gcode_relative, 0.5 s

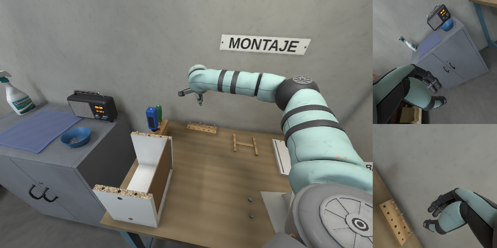R 600 -420 241, 1 -26 -96, 85 -50 14, 15, tips 13 25 105, 20 53 105, 5 54 105. L 372 657 247, -1 1 -100, -95 32 1, 16, tips 12 -25 105, 20 -54 105, 5 -54 105. Base. Head -30 35. Camera 97 -43 584, 68 -41 -61, -50 -87 3

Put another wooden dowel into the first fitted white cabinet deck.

T1 G91 G1 X27.7 Y-62.6 Z-110.8 A8.0 B-4.6 C-6.0 S15.8
T2 G91 G1 X0.0 Y-0.3 Z0.2 A0.0 B0.0 C0.0 S16.1
